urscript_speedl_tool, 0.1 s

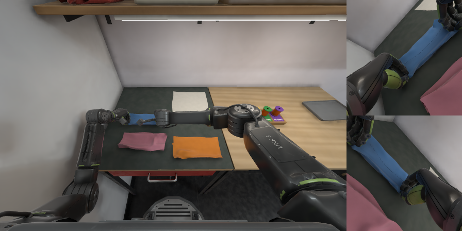R -84 579 446, -2 100 9, -24 -9 97, 0, tips 16 44 122, 21 58 124, 4 58 125, -12 55 121, -27 57 110. L -279 579 448, 2 100 7, -24 8 -97, 0, tips 16 -44 122, 21 -57 125, 4 -57 124, -12 -54 122, -28 -56 109. Base. Head 0 49. Camera 1414, 0 75 66, 100 0 0

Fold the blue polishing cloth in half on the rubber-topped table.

speedl(in_tool([0.000, 0.002, -0.016, 0.00, 0.00, 0.00]), a=5) # right
rq_move(254) # right
set_thumb([0.000, 0.000, 0.000]) # right
set_index([0.000, 0.000, 0.000]) # right
set_middle([0.000, -0.013, -0.003]) # right
set_ring([0.000, 0.000, 0.000]) # right
set_little([0.000, 0.000, 0.000]) # right
speedl(in_tool([0.001, -0.001, -0.023, 0.00, 0.00, 0.00]), a=5) # left
rq_move(255) # left
set_thumb([0.000, 0.000, 0.000]) # left
set_index([0.000, 0.000, 0.000]) # left
set_middle([0.000, 0.000, 0.000]) # left
set_ring([0.000, 0.000, 0.000]) # left
set_little([0.000, 0.000, 0.000]) # left
set_base([0.000, 0.000, 0.00])
set_head([0.00, 0.00])
